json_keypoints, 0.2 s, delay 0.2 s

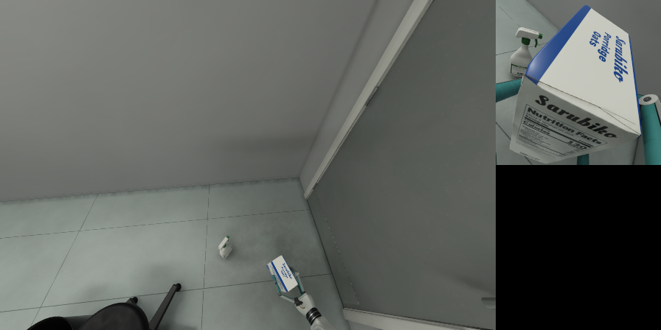R 589 -218 413, 84 26 -47, 29 -96 1, 57, tips 0 -58 198, 14 18 196, -14 18 197. Base. Head -10 52. Camera 532 -18 1454, 60 -10 -79, -17 -99 0
{"arm": {"points": [487.8, -248.6, 470.1, 577.7, -181.0, 413.3, 600.3, -254.4, 413.7], "thumb": [0.0, -58.4, 198.4], "index": [14.2, 18.3, 196.3], "middle": [-13.9, 18.2, 197.0]}, "base": [0.0, 0.0, 0.000], "head": [-0.173, 0.909]}

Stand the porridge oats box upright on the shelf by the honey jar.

{"arm": {"points": [488.3, -248.4, 481.9, 580.9, -187.5, 426.2, 599.1, -246.7, 426.2], "thumb": [0.0, -9.4, 189.6], "index": [15.1, -15.7, 190.2], "middle": [-6.0, -18.8, 187.0]}, "base": [0.0, 0.2, 0.000], "head": [-0.172, 0.908]}
